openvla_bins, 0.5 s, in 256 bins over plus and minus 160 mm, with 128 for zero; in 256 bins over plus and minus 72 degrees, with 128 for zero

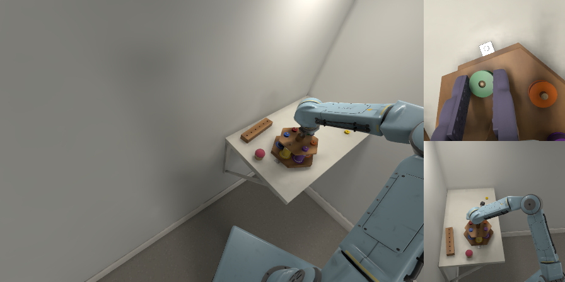R 451 -37 740, 51 35 78, 40 70 -58, 23. Base. Camera 655, 0 -65 -76

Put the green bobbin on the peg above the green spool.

128 132 132 128 128 128 0 128 128 128
